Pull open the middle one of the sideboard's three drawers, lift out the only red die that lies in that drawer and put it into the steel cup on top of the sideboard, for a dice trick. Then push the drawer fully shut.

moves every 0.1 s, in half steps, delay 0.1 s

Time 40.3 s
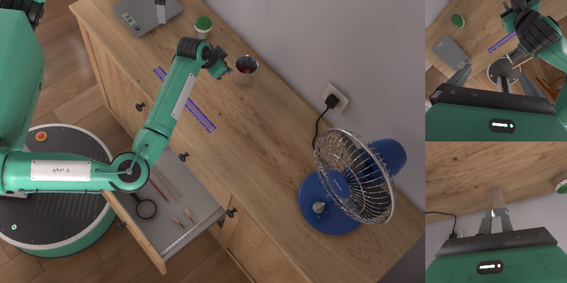C564 R525780447550580535446497584021e463759345 L483722458499600500492500400110e424682529

R406506440508498504500
R406508440508498504500
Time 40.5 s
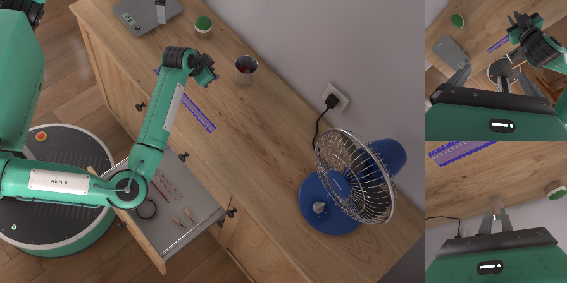C564 R513781439549579538446493584021e462762335 L483722458499600500492500400110e424682529

R406508440506498504500
R406510440506498504500e476536424
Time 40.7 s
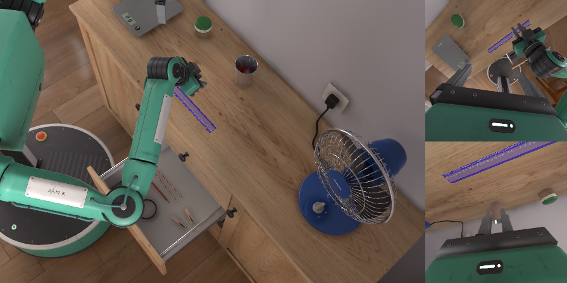C564 R505782434548578539446491584021e460765326 L483722458499600500492500400110e424682529

R406516440508498504500
R410524438508498506500
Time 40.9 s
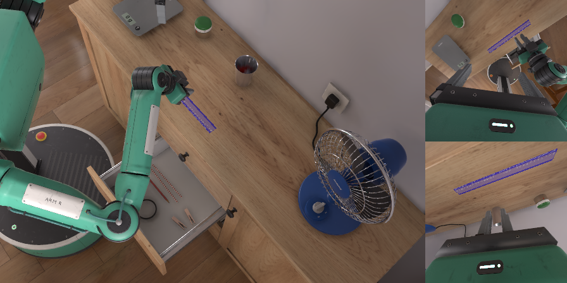C564 R495783428547578542445488583021e457769318 L483722458499600500492500400110e424682529

R416532438508498506500
R422544438508498504500
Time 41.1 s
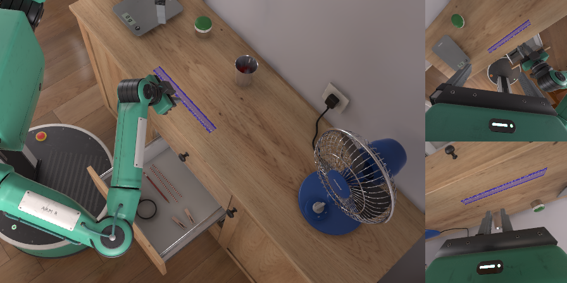C564 R486786422545577545445485582021e453773309 L483722458499600500492500400110e424682529

R430558440508498504500
R442572444508498504500
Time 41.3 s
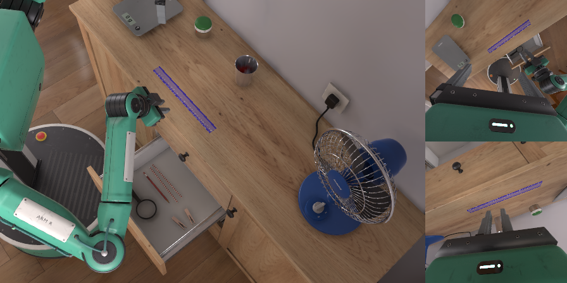C564 R479793415544576547445482581021e447778301 L483722458499600500492500400110e424682529

R456584450508498504500e430560432
R472592456508498504500e428560442
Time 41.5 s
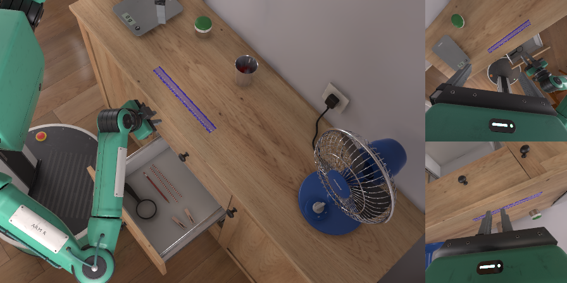C564 R473804408542575551444478580021e440784293 L483722458499600500492500400110e424682529

R484598462508498504500
R490600464506498502500
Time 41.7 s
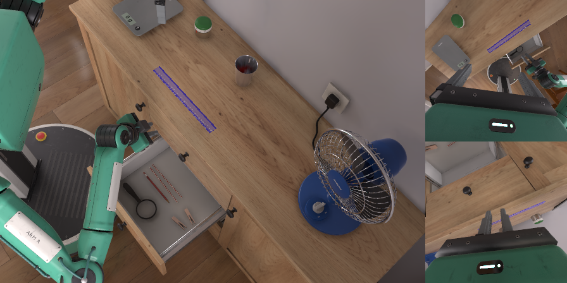C564 R472812405541574552444475579021e432790287 L483722458499600500492500400110e424682529

R490598462506498502500
R484592456508498504500
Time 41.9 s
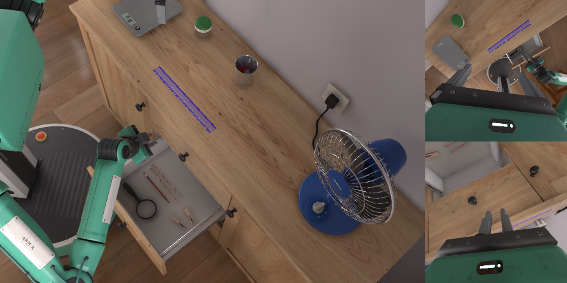C564 R472823401540573554444473578021e425794283 L483722458499600500492500400110e425682529

R476590448508498504500
R468582442508498502500
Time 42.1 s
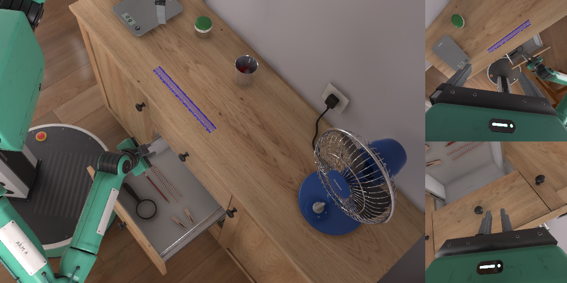C564 R468836394539572558443469576021e417796277 L483722458499600500492500400110e425682529

R462574436508498502500
R454566430506500502500
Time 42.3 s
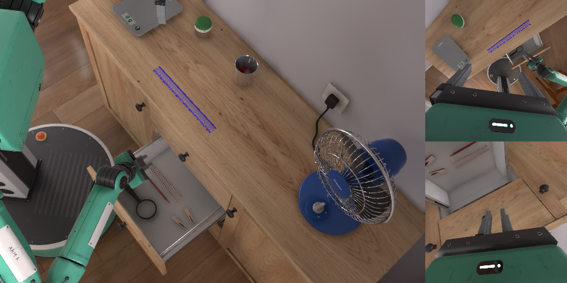C564 R465842389538571560443467575021e408796271 L483722458499600500492500400110e425682529

R448558426506500504500
R442548424508498504500
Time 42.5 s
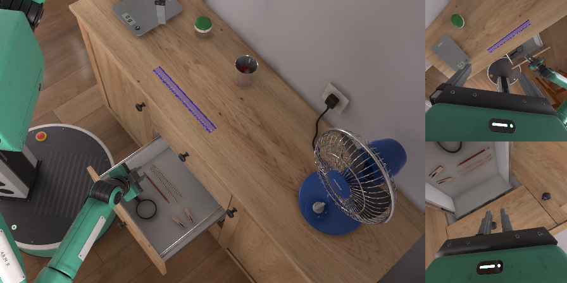C564 R460848381537570561444465575021e399793265 L483722458499600500492500400110e425682529

R440542422508498502500
R438540422506498502500
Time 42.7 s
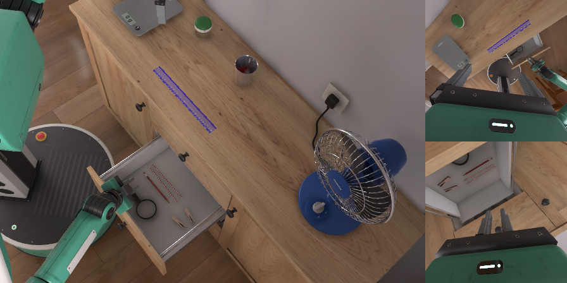C564 R453853372536568564443462573021e391788260 L483722457499600500492500400110e425682529

R438542424506498504500
R440546426508498504500
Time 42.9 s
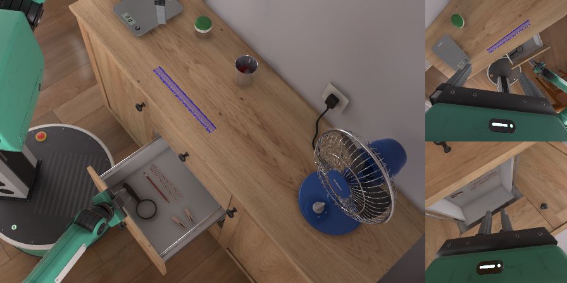C564 R445859362534567566443459571021e385783255 L483722457499600500492500400110e425682529

R444554432508498504500
R452566440508500502500
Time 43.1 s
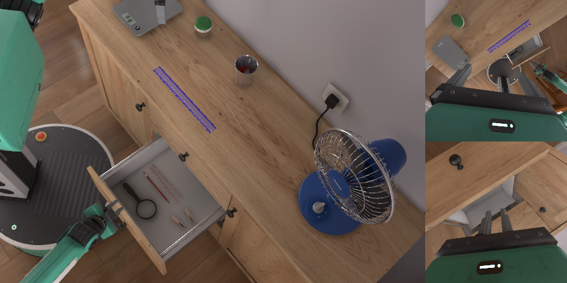C564 R441864356533566568443456570021e382777253 L483722457499600500492500400110e425682529

R462576450506500502500e548472502
R476588468506498502500e560504516
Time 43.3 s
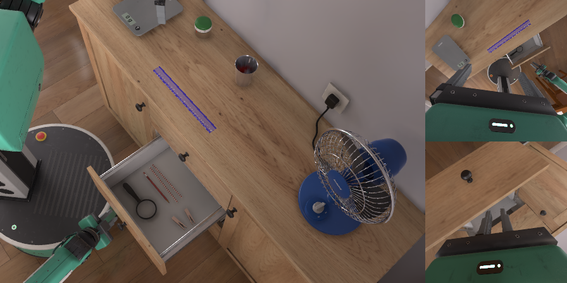C564 R436872350533564570444454569021e386774252 L483722457499600500492500400110e425682529

R488594488506496504500
R498586508506498504500
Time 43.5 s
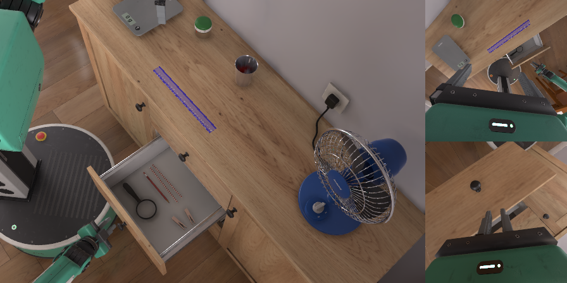C564 R435883349532562572443452567021e392777255 L483722457499600500492500400110e425682529

R512564518
R520538524500500502500
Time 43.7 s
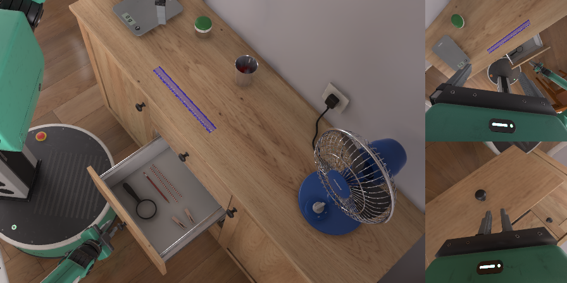C564 R437890351531561573444450566021e396783259 L483722457499600500492500400110e425682529

R526516524
R518504516
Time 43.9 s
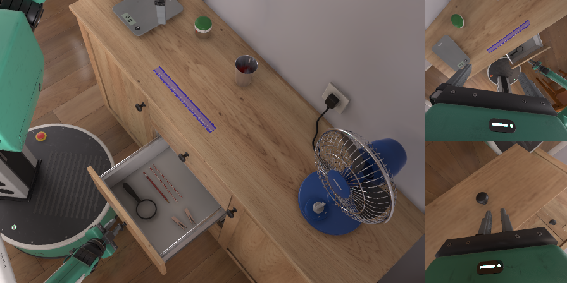C564 R440892353531561573444450566021e399785261 L483722457499600500492500400110e425682529

R506500506
hold
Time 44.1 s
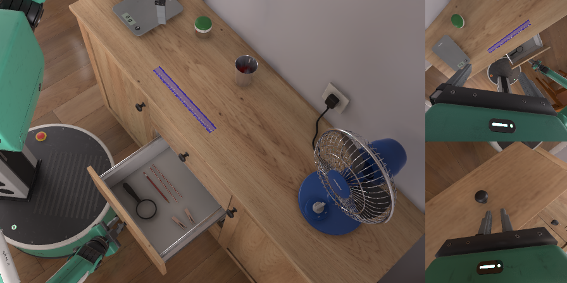C564 R441893354531562573444450566021e400786262 L483722457499600500492500400110e425682529

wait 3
R500498502
hold
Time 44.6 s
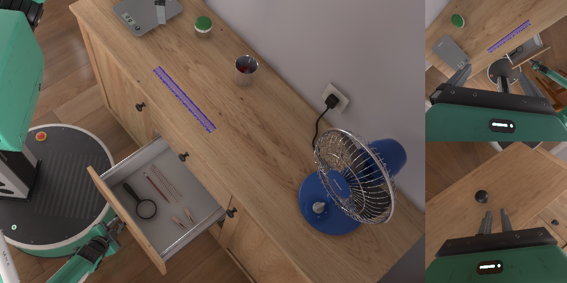C564 R441893354531562573444450566021e400786262 L483722457499600500492500400110e425682529

hold
R498500502
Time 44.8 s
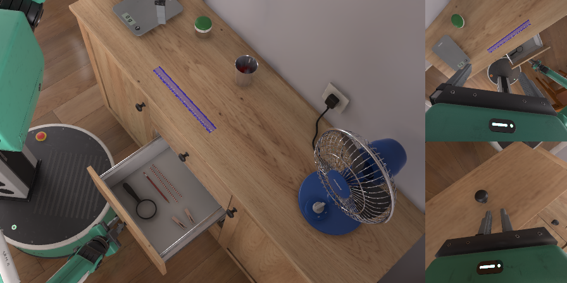C564 R441893354531562573444450566021e400786262 L483722457499600500492500400110e425682529

hold
hold
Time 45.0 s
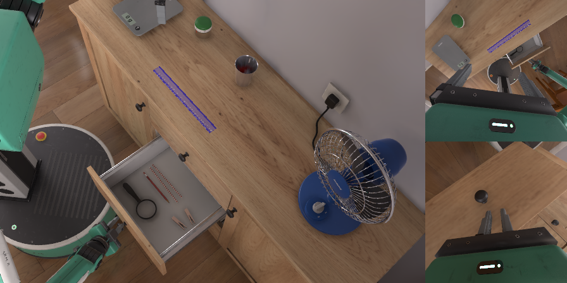C564 R441893354531562573444450566021e400786262 L483722457499600500492500400110e425682529

R508498508
R518498518
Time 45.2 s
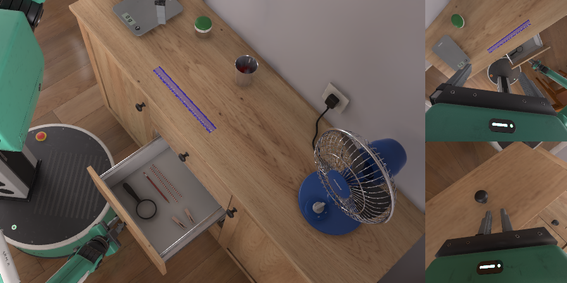C564 R441893355531562573444450566021e400786262 L483722457499600500492500400110e425682529

R526498524
R532498528
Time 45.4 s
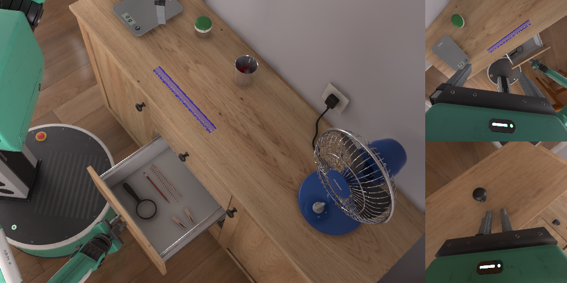C564 R443893356530562572444450566020e401787263 L483722457499600500492500400110e425682529

R552498546
R566498558
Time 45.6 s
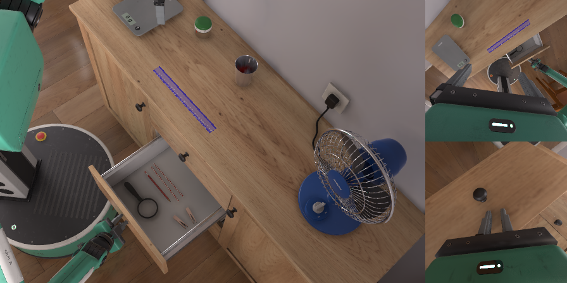C564 R447893359530562572444450566021e404788265 L482722457499600500492500400110e425682528

R576498566
R580498570
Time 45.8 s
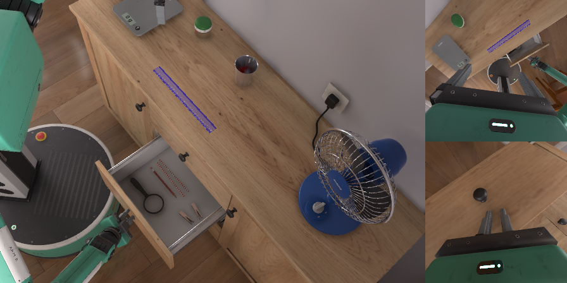C564 R453893365530562572444450566020e410790269 L483722457499600500492500400110e425682529

R578496570 L498498500
R576496570
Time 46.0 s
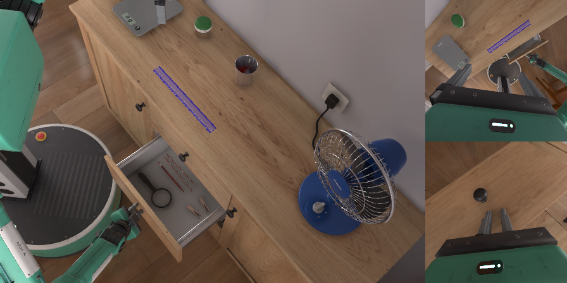C564 R461893371530562572444450566021e416792274 L483722457499600500492500400110e425682529

R578496570
R578496570
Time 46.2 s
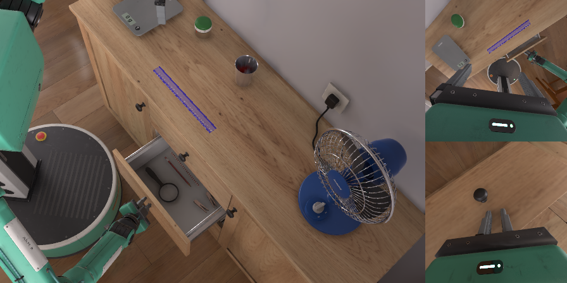C564 R468893377530562572444450566021e422793280 L483722457499600500492500400110e425682528

R578496570
R576496570
